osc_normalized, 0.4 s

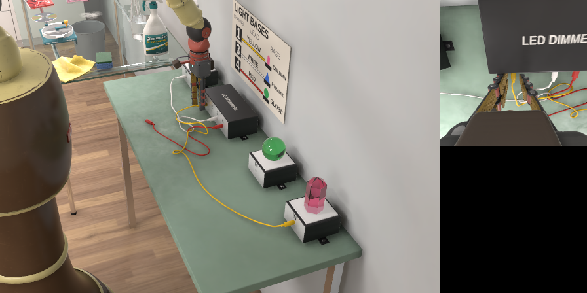R 579 407 44, 0 0 -100, 31 -95 0, 28. Base. Camera 505 -1249 1026, 7 81 -58, 100 -8 1

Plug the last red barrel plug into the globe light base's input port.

[-0.024, -0.006, 0.031, 0.000, 0.002, 0.030, 0.57, 0.000, 0.000, 0.000]
